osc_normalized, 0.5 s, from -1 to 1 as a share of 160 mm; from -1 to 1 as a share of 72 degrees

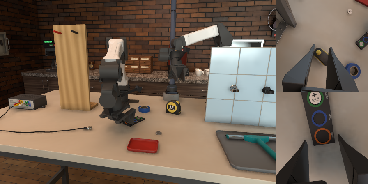R 419 -217 21, -23 14 -96, 55 84 -1, 61. L 252 20 175, 65 6 -75, 13 -99 4, 29. Camera 1183 -95 333, -97 -10 -24, -10 99 0

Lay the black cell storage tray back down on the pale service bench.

[-0.062, 0.021, 0.393, -0.001, -0.003, -0.004, -0.63, 0.000, 0.000, 0.000, 0.000, 0.000, 0.000, 0.23]
